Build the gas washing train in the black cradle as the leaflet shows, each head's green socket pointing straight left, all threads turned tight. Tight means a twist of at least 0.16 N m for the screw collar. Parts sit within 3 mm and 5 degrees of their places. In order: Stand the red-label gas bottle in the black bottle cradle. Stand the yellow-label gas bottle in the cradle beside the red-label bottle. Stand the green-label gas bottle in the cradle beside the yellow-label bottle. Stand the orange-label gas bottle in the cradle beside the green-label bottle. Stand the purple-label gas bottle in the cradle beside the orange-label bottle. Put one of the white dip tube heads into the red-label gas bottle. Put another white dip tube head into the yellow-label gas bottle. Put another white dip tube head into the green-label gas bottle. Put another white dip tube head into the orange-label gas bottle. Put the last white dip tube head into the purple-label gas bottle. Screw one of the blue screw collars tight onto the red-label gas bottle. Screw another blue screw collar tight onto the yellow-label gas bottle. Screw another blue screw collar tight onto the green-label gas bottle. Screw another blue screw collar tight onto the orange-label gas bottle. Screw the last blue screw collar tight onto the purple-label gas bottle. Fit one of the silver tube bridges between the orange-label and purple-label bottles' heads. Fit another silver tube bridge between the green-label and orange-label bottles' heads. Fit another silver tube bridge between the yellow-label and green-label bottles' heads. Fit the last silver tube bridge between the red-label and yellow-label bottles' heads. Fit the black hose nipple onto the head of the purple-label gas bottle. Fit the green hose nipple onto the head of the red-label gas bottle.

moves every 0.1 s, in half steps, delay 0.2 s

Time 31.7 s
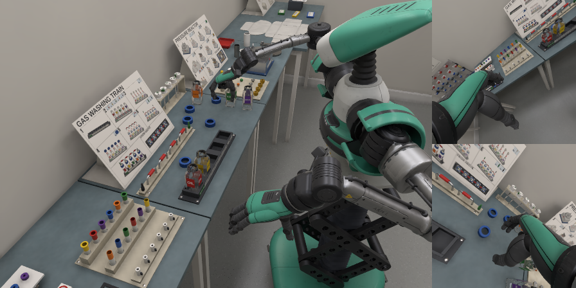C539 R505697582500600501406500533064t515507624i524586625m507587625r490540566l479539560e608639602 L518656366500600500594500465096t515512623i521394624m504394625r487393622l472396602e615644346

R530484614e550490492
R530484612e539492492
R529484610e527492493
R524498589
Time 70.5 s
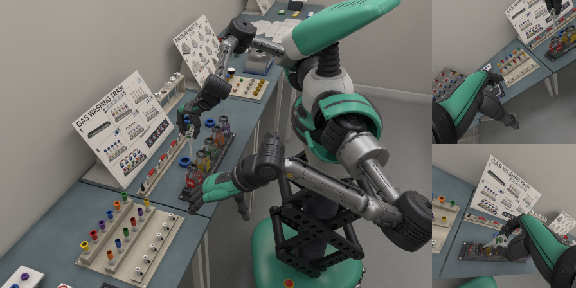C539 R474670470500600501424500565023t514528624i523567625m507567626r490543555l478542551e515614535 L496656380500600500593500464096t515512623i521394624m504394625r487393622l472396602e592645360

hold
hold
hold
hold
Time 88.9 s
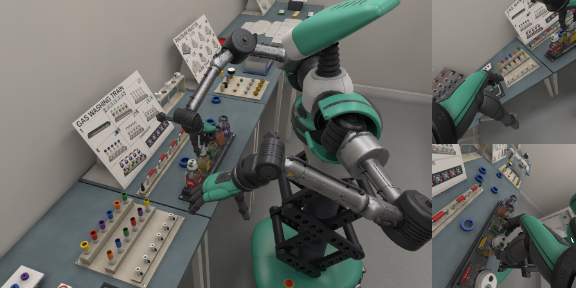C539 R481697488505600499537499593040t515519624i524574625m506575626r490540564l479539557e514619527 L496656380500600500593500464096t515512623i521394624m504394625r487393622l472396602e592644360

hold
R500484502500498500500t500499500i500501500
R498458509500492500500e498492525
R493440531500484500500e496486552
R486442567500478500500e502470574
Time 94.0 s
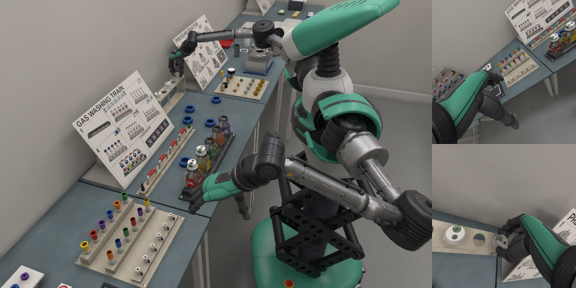C539 R447701643500600499424500565026t515526624i524568625m506567625r490540566l478539560e547639607 L496656381500600500593500464096t515512623i521394624m504394625r487393622l472396602e592644360

Rt501508498i500498499m500499499r500500498l501500499
Rt501514497i499495499m500497499r500500497l501500497
Rt501514497i499494499m500495499
Ri499493498m500494498r500500497
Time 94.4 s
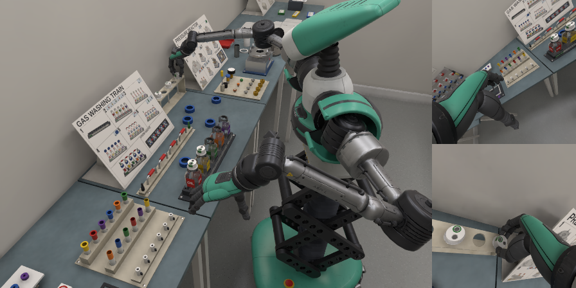C539 R447701643500600499424500565025t515527624i524567625m506567625r490540565l479539559e547639607 L496656381500600500593500464096t515512623i521394624m504394625r487393622l472396602e592644360

Rt501512497i499492498m500493498r500500497l501500498
Rl501500498
Rt501513497r500500497l500500498
Rl500500498
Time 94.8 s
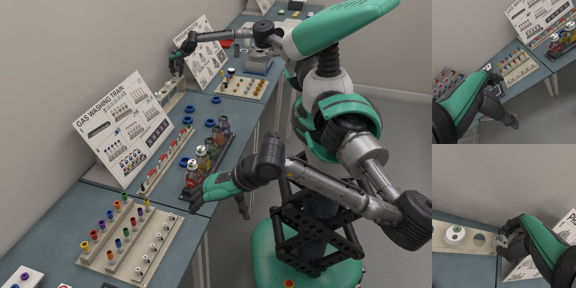C539 R447701643500600499424500565023t515528624i524566625m506566625r490540561l479540556e547639607 L496656381500600500593500464096t515512623i521394624m504394625r487393622l472396602e592644360

hold
R500484500r500501497l500501498
R500458500e500480500
R500426500
R502398500r500501499l500501498
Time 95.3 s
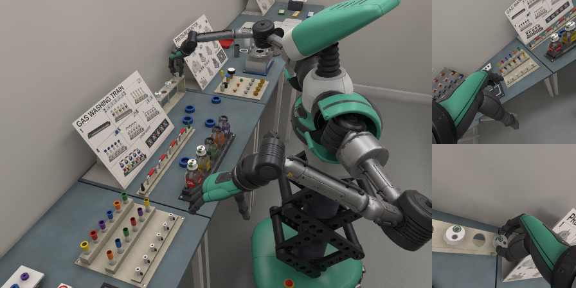C539 R447700644500600499424500565023t515528624i524566625m506566625r490540558l479540553e548638607 L496656381500600500593500464096t515512623i521394624m504394625r487393622l472396602e592644360

R503386497
R503382495500498500500
R507404471500494500500r499502499
R519442434500490498500
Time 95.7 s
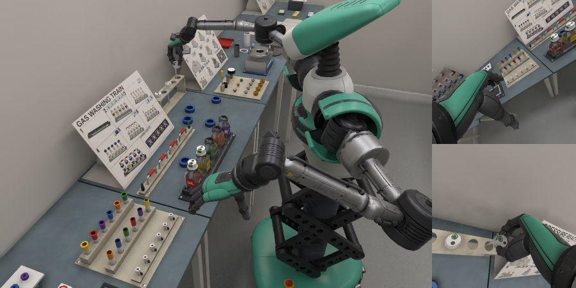C539 R447680643499600500424500565023t515528624i524566625m506566625r490541557l478541551e549632607 L496656381500600500593500464096t515512623i521394624m504394625r487393622l472396602e592644360

R530476404500488498500e550498521
R535492390500486500500e548504521
R536498386500486500500e541506517
R533500385500488498500
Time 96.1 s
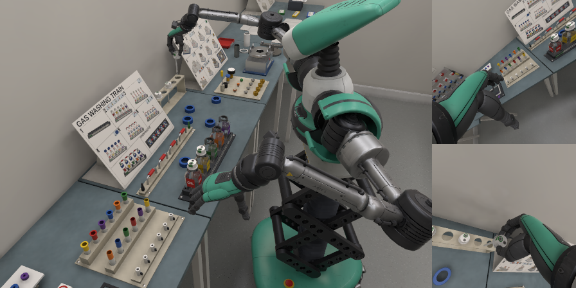C539 R451669630500600500420500560023t515528624i524566625m506566625r490543556l478541551e557631611 L496656381500600500593500464096t515512623i521394624m504394625r487393622l472396602e592644360

R531498385500488498500
R534500387498488499500
R535500384498486499500
R534500387498486499500
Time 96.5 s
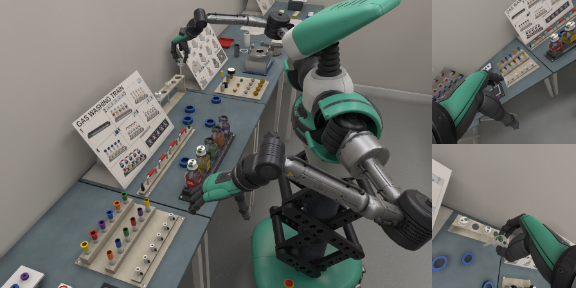C539 R458668607499600501415499553023t515528624i524566625m506566625r490543556l478541551e562633613 L496656381500600500593500464096t515512623i521394624m504394625r487393622l472396602e592644360

R533498385500486498500
R533498385500488498500e490484494
R533498385500488498500e484478492
R534498387498488499500e481476490
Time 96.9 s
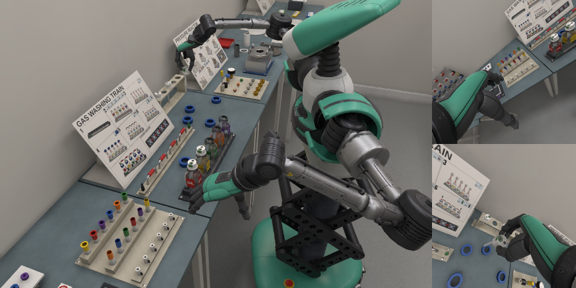C539 R465668585500600500411500545023t515528624i524566625m506566625r490543556l478541551e562632612 L496656381500600500593500464096t515512623i521394624m504394625r487393622l472396602e592644360

R533498385498486499500
R534498387498488500500
R532496387500488500500
R532498387500488498500
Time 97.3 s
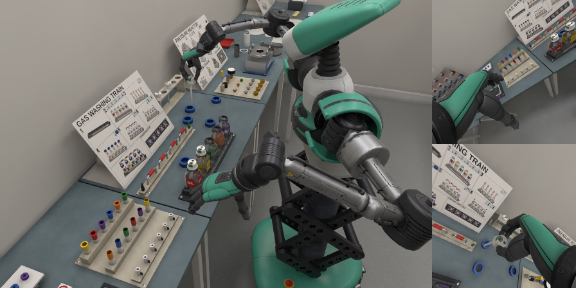C539 R472668562500600500407500537023t515528624i524566625m506566625r490543556l478541551e557627610 L496656381500600500593500464096t515512623i521394624m504394625r487393622l472396602e592644360

R532496387500486498500e452460464
R534496387500486500500e451456459
R534496387500488500500e450454455
R534496387498488500500
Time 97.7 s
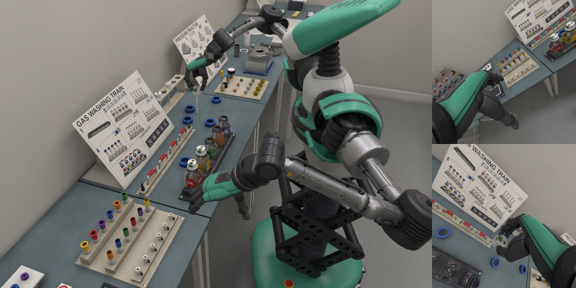C539 R479667539500600500404500529023t515528624i524566625m506566625r490543556l478541551e548620603 L496656381500600500593500464096t515512623i521394624m504394625r487393622l472396602e592644360

R534498389498488499500
R532496389498488499500
R526508411500490500500e456470439
R514526449500492500500
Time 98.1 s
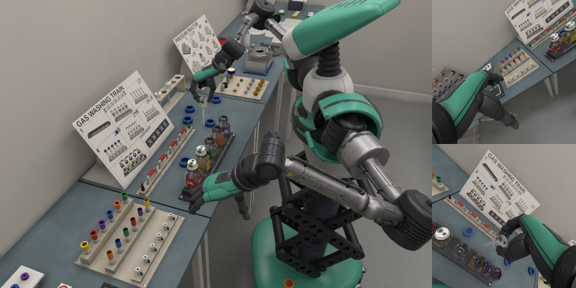C539 R486667517500600500402500521023t515528624i524566625m506566625r490543556l478541551e536612591 L496656381500600500593500464096t515512623i521394624m504394625r487393622l472396602e592644360

R506530482
R502518500
R500504502
hold
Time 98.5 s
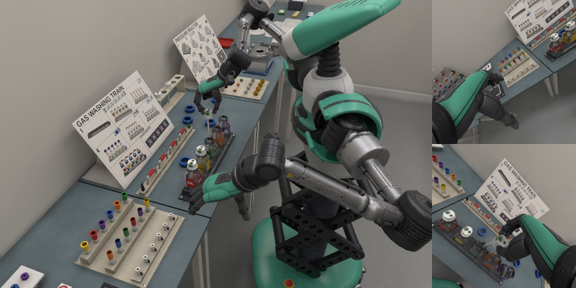C539 R488671507500600500401500517023t515528624i524566625m506566625r490543556l478541551e532611586 L496656380500600500593500464096t515512623i521394624m504394625r487393622l472396602e592644360

hold
hold
hold
hold
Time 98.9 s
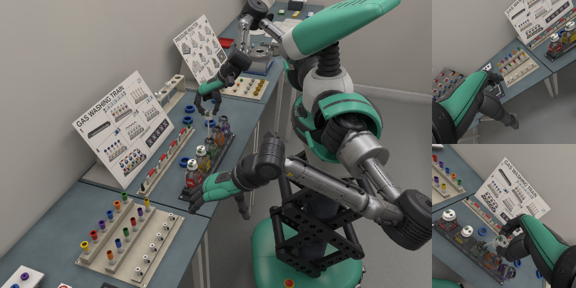C539 R488671507500600500401500517023t515528624i524566625m506566625r490543556l478541551e532611586 L496656380500600500593500464096t515512623i521394624m504394625r487393622l472396602e592644360

R500522502
R502548500
R499578494500502500500
R495592489500504500500e468526477
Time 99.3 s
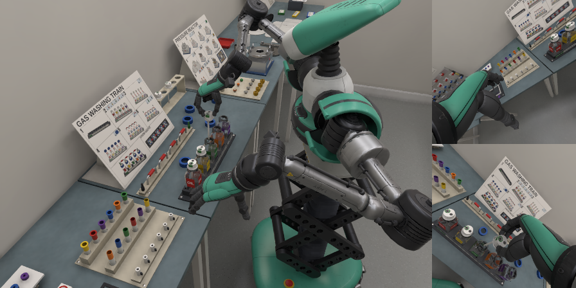C539 R489676507501600500401501517023t515528624i524566625m506566625r490543556l478541551e531613586 L496656380500600500593500464096t515512623i521394624m504394625r487393622l472396602e592644360

R496586491
R499568494
R500546500
R502534501t501510498i499495499m500495499
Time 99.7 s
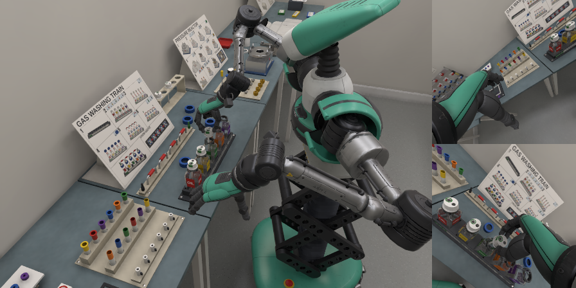C539 R488692505501600500402501518023t515528624i524566625m506566625r490543556l478541551e525618582 L496656380500600500593500464096t515512623i521394624m504394625r487393622l472396602e592644360

R500518502t500503499i500498499m500498499
Rt500499500i500501500m500501500
Rt500499500i500502500m500502500
Rt500499500i500502500m500503500
